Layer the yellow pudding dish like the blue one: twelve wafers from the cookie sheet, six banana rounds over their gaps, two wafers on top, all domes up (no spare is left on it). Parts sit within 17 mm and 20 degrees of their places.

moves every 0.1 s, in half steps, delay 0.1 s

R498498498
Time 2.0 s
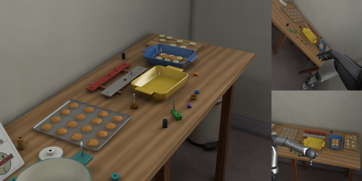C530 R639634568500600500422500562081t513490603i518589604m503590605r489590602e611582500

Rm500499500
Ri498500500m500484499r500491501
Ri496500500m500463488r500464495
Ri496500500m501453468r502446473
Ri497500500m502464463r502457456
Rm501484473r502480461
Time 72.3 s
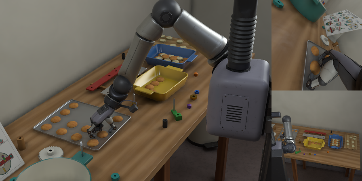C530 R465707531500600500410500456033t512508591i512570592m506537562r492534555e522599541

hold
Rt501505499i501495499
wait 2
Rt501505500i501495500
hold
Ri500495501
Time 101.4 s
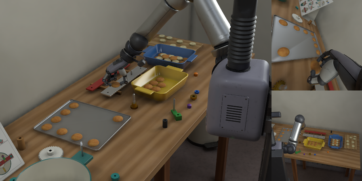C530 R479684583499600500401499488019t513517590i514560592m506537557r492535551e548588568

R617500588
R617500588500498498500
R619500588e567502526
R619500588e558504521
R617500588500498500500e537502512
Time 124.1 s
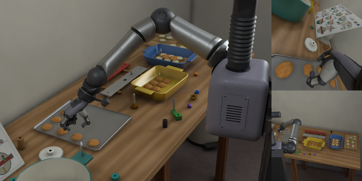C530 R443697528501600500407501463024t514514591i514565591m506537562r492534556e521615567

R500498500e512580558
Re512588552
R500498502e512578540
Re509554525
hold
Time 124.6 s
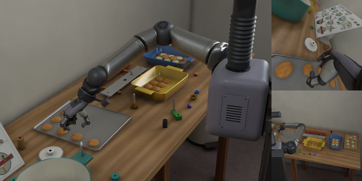C530 R443697528501600500407501463024t514514591i514565591m506537562r492534556e523630578

hold
hold
hold
R500506498500512502500t499498500i499502500
R500516498500524502500t499495501i499505501
R498524498500536502500
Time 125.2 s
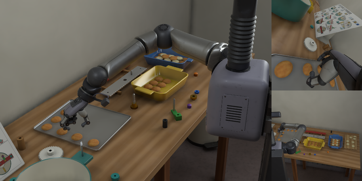C530 R443697528500600500406500465025t514513591i513565591m506537562r492534556e524634579

R498528496500540500500
R498534498500534500500
R500542498500522500500
R500540498500512502500
R500532498
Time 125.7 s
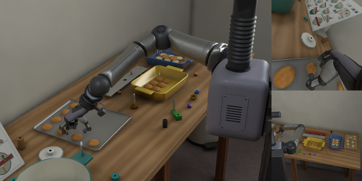C530 R443703528500600500401500487032t513509592i513570592m506537562r492534556e521634577

R502518498
R502508498
hold
Rt500499500
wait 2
Rt501504499i501496499
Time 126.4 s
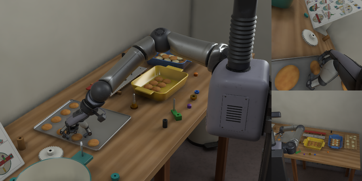C530 R443707528499600500401499489032t513509591i513570592m506537562r492534556e521636576

hold
Ri501496499
Rt500505500i500495500
Ri500495500
Ri500495500
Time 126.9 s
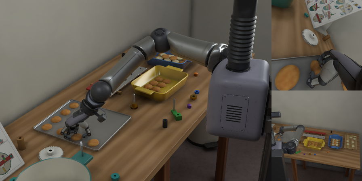C530 R443707528499600500401499489024t513514590i513564591m506537562r492534556e521636576

Rt501502500i501495500
Rt500499500i500499500
Rt500501500i500498500m500500498r500500498
Rm500500497
Rt500503499i500497499r500500497
Rt500503499i500496499m500500497
Rr500500498
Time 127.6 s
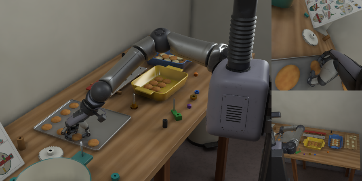C530 R443707528499600500401499489021t513516591i514561591m506537559r492534553e521636576

R500500498m500500498r500500498
Rm500500498
hold
R500498498r500501499
R500488498
R502474498e502492502
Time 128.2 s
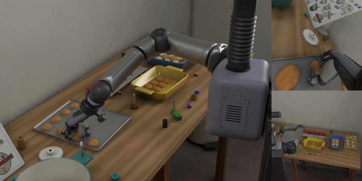C530 R443707528499600499401499489019t513517590i514561591m506537556r492534551e521636576

R502454500e507482507
R506434503e513474512
R511414511e522462519
R522398521
R539396543
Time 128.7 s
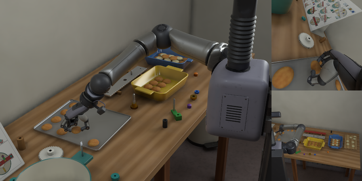C530 R443698529499600500401499489018t513517590i514560591m506537556r492535550e523632578

R557406565500498498500
R575432585t500502500i500496500e593474571
R588458597e606492577
R597480602500498500500e620508578
R601490604e627518571
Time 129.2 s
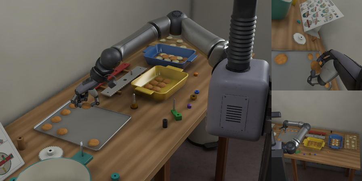C530 R454682543500600500401499488018t513517591i514560592m506537556r492535550e537625590

R603498602e632528561
R605500601e635534550
R606500597502498498500e640542540
R608500597
R610500595500498498500
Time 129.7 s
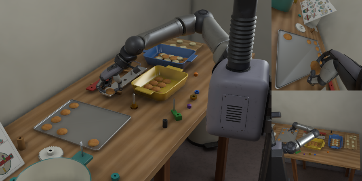C530 R474681564499600500401499488018t513517591i514559592m506537556r492535550e564630603

R612500593
R613500589500498500500
R615500588
R615500588500498498500
R617500586500498498500
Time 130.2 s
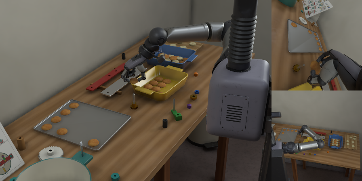C530 R496681584499600500401499487018t513517591i514559592m506537556r492535550e592643603

R614506579
R608512573
R593524563
R579534551
R556544537
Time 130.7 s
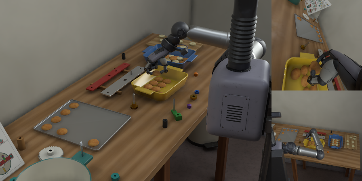C530 R518683600499600500401499486018t513517591i514559592m506537556r492535550e612656594

R538548522
R521542512
R509532505
R502518500
R500510500
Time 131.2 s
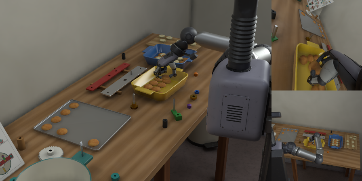C530 R527691605499600500401499486018t513517591i514559592m506537556r492535550e619660589

hold
hold
R498498498500498500500
R498498498
hold
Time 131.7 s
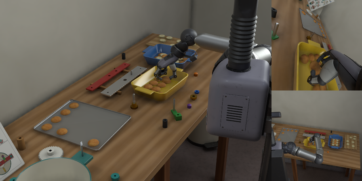C530 R527693605500600500401500485018t513517591i514559592m506537556r492535550e619661588

hold
R498510498
R496522498
R494540497
R492554497
R494558497
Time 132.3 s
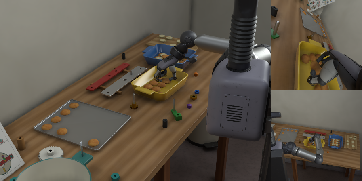C530 R526695605499600500401499485018t513517591i514559592m506537556r492535550e619661589

R496556498
R496544498
R498534496
R495520493
R493510491
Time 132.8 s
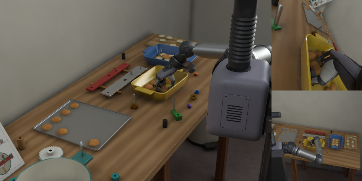C530 R526706605500600500401499485018t513517591i514559592m506537556r492535550e619660589

R491502489
R493502489
R495502491
hold
hold
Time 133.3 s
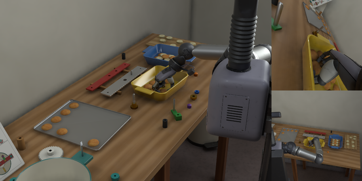C530 R525707604499600500401499485018t513517591i514559591m506537556r492535550e618660589

hold
Ri500498499
R498500498t500501500i500499500
Rt500499500i500501500
Rt500497500i500502500
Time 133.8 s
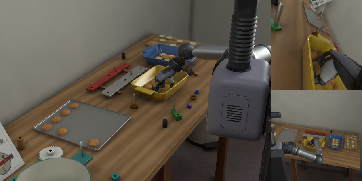C530 R524707603499600500401499485018t513518591i514559591m506537556r492535550e618660589

Rt500496500i500503500
Rt499496500i499504500
Rt499497500
Rt499497500i499503500
Rt500498500
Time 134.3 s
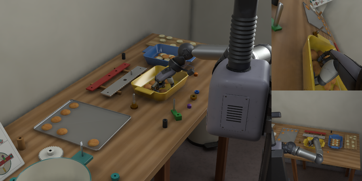C530 R524707603499600500401499485024t512513591i514563591m506537556r492535550e618660589

hold
R498496498
R498486498t501499500
R498472498t501501500i500499500m500500506r500499505
R500452498t500503500i500497500m500500505r500499504
R496434498t500502500i500501500m500500505r500499504
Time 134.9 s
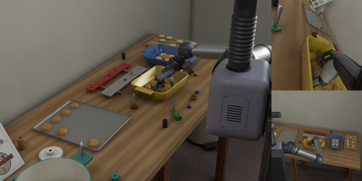C530 R524705603500600500401500485026t513512591i513565591m506536557r492534551e618660589

R484416496i500501500r500500502
R467404492
R431414484
R398434474500502500500
R371460469500504500500
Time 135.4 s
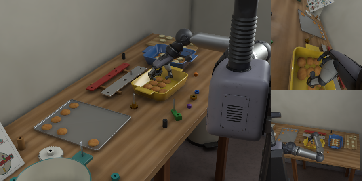C530 R520690602499600500401499485024t513514590i513565591m506536562r492534555e614657593

R359480468500506500500
R355490465502506500500
R353496465502508500500
R353498465
R353500465500508502500
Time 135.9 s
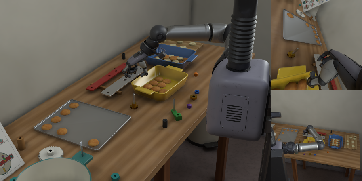C530 R493684596500600500401500488024t513514590i513565591m506536562r492534555e590642604

R353500465500508502500
R353500465500508502500
R353500463
R355502465502506502500
R359506466502506502500e363498446
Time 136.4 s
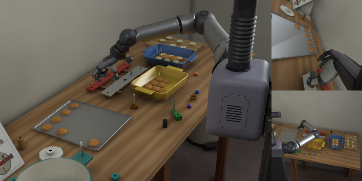C530 R464684589500600500400500493024t513514590i513565591m506536562r492534555e560630602

R367512469502508502500
R386524473500506502500
R406538477
R433548484
R457550489
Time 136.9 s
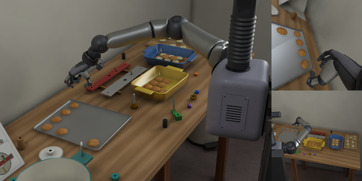C530 R439688583500600500400500497024t513514590i513565591m506536562r492534555e535631590

R477542493
R490532497
R496520498
hold
hold
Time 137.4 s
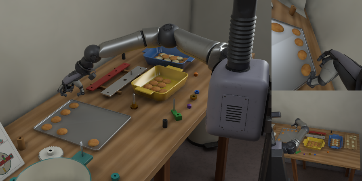C530 R433696582500600500400500497024t513514590i513565591m506536562r492534555e529636585

hold
hold
R502506498t500496500i499505500
R504514496t500495501i499506501
R504528496
R504538496
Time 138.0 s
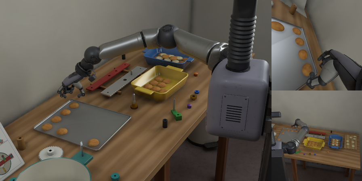C530 R433698582500600500400500497029t513511591i513568592m506536562r492534555e529637585

R504544496
R502542496
R502534498
R502522498500502500500
R502512498
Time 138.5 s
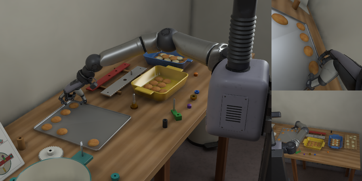C530 R433706582500600500400500497032t513509591i512570592m506536562r492534555e528640585

hold
hold
R500504496t500503499i501496499
Rt501504499i501495499
hold
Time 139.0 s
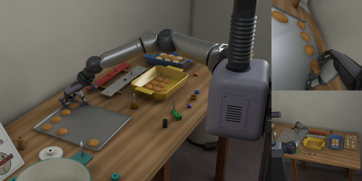C530 R433707582500600500400500498030t513510591i513569592m506536562r492534555e528641585

R500504498t501505500i501495500
Rt500505500i500495500
hold
Ri500495500
Rt500498500i500499500
Rt501500500i500498500m500500498r500500498
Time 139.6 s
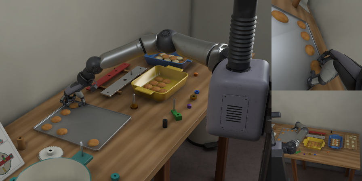C530 R433707582499600500400499498021t513515590i514562591m506536562r492534555e527641584

Rt500501500m500500497
Rt500503500i500497500r500500497
R502500496m500500497
hold
Rt500503500i500496500m500500498r500500498
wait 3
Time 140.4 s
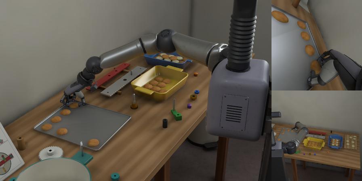C530 R433707582499600500400499498020t513516591i514561591m506537557r492534551e528641585

R500490498t501503499m500500499r500501499e502502502
R502478498e506494505
R504456498e509484509
R508436499
R520418502m500500501r500500501
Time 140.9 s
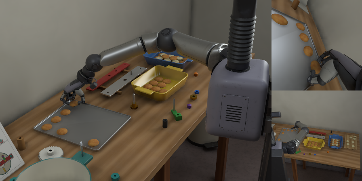C530 R433704582500600500400500498019t514517590i514560592m506537556r492535550e528640585

R536408506500498500500
R563410515500496500500
R590422524
R613444531500494500500e614474561
R627466533500494500500e626492561
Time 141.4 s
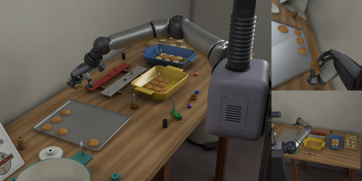C530 R444687585499600500400499496018t514518590i514560592m506537557r492535551e538630592

R635486536500494498500e633506553
R637494536500494498500e636522546
R637498536500494498500
R637498536500494500500t499501500i501496499
R637498536500494500500t499502500i501495499r500500499
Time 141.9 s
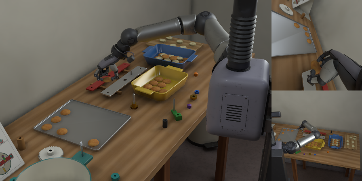C530 R470685593500600500400500492018t514518590i514560592m506537557r492535551e564631603

R639500536500494498500m500500499
R637500536500494498500
R637500536500494498500
R637500538500494500500
R635502538500494500500
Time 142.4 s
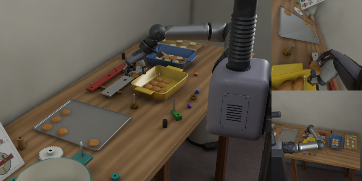C530 R498685601499600500401499489018t513518591i514559592m506537556r492535550e592643603

R629504535500494498500
R621506534500494498500
R607512530
R592518525
R570526520t500502499i500497498
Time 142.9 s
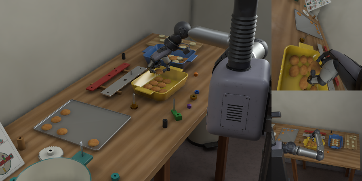C530 R522686609499600500401499485018t513518591i514559592m506537556r492535550e613656594

R551532514
R531530510i500497499m500500501r500500501
R518526504
R506516501
hold
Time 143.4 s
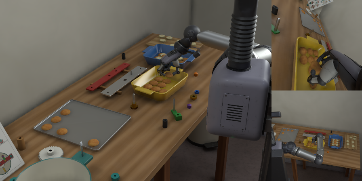C530 R531692611499600500401500485017t513518591i514559592m506537557r492535551e620661588

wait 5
R496500498
hold
hold
hold
R498510500
R498522500
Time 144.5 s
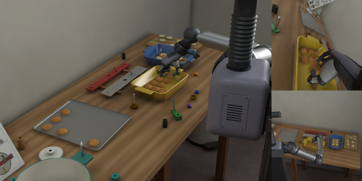C530 R531692611500600500401500485017t513518591i514559592m506537557r492535551e620661587

R498542500e500508498
R498554500e500512496
R498560500
R498556500500500500500
R498546498
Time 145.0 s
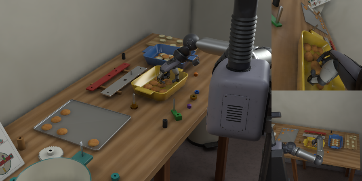C530 R530702612500600500401500485017t513518591i514559592m506537557r492535551e620662587

R500534498
hold
hold
hold
R498502500
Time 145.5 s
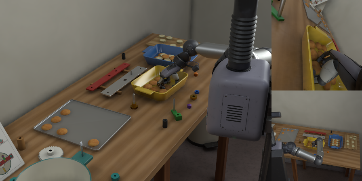C530 R530707612500600500401500485017t514518591i514559591m506537557r492535551e620663587

hold
hold
hold
Rt500501500i500498500
R498500498t500499500i500499500
Rt500498500i500502500
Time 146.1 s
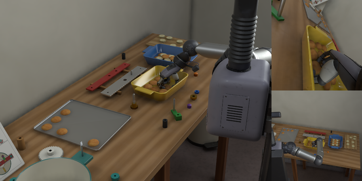C530 R530707612499600500401500485017t514518591i514559591m506537557r492535551e620663587

R498496498t500497500i500503500
R500486500t499496500i499505500
R500474500
R498454498m500500502r500500501
R496438498m500500503r500499503
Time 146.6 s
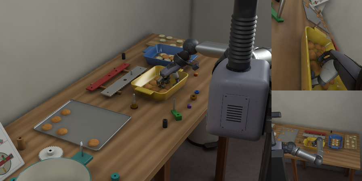C530 R530705612500600500401500485024t513513591i513564591m506537557r492535551e620662587

R489418493t501500500m500500504r500499504
R473408489
R442414475m500500502
R410432463r500500501
R385456453500498500500
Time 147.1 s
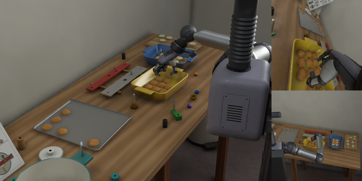C530 R525689610500600500401500485025t513513591i513564591m506536561r492534555e617659590

R371476449
R367490447500498500500
R365496444
R365498444500498500500m500500501
R365500444
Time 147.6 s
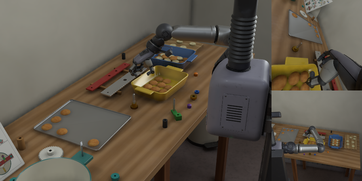C530 R500685599500600500401500484025t513513591i513564591m506536562r492534555e598647602

R365500444500498502500
R365500444500498502500
R365500444
R363500444
R363498444500498502500
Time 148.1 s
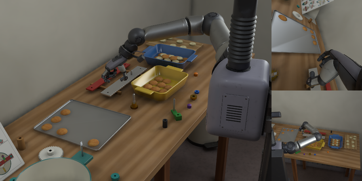C530 R473685589501600500402501482025t514513591i513564591m506536563r492534555e571633604

R365498444
R365498444
R367500445502498502500
R373506447
R381514450
